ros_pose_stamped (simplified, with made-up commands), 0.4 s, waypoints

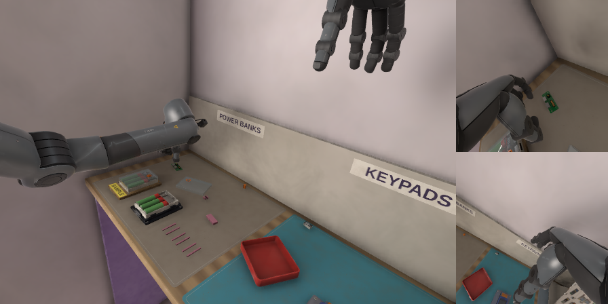R 606 34 441, 0 0 -100, 100 0 0, 96, tips 17 -13 122, 29 106 124, 6 107 125, -18 107 121. L 594 580 55, -1 -1 -100, -4 -100 1, 23, tips 17 -19 107, 26 -73 109, 6 -44 74, -13 -41 66. Camera 246 -155 457, 58 70 -42, 79 -61 7
right_pose: {position: {x: 0.6063, y: 0.0343, z: 0.4413}, orientation: {x: 0.707, y: 0.707, z: 0.000, w: 0.000}}
right_gripper: {position: 0.0960}
right_thumb: {thumb_x: 0.0168, thumb_y: -0.0127, thumb_z: 0.1219}
right_index: {index_x: 0.0291, index_y: 0.1059, index_z: 0.1235}
right_middle: {middle_x: 0.0056, middle_y: 0.1070, middle_z: 0.1246}
right_ring: {ring_x: -0.0180, ring_y: 0.1068, ring_z: 0.1211}
left_pose: {position: {x: 0.5937, y: 0.5799, z: 0.0554}, orientation: {x: 1.000, y: -0.021, z: -0.003, w: 0.006}}
left_gripper: {position: 0.0228}
left_thumb: {thumb_x: 0.0174, thumb_y: -0.0192, thumb_z: 0.1072}
left_index: {index_x: 0.0264, index_y: -0.0734, index_z: 0.1087}
left_middle: {middle_x: 0.0056, middle_y: -0.0437, middle_z: 0.0739}
left_ring: {ring_x: -0.0132, ring_y: -0.0407, ring_z: 0.0658}

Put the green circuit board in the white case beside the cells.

right_pose: {position: {x: 0.6059, y: 0.0342, z: 0.4414}, orientation: {x: 0.707, y: 0.707, z: 0.000, w: 0.000}}
left_pose: {position: {x: 0.6159, y: 0.6040, z: 0.0472}, orientation: {x: 0.998, y: 0.055, z: 0.001, w: -0.003}}
left_gripper: {position: 0.0238}
left_thumb: {thumb_x: 0.0173, thumb_y: -0.0176, thumb_z: 0.1076}
left_index: {index_x: 0.0266, index_y: -0.0741, index_z: 0.1089}
left_middle: {middle_x: 0.0056, middle_y: -0.0434, middle_z: 0.0739}
left_ring: {ring_x: -0.0132, ring_y: -0.0407, ring_z: 0.0667}
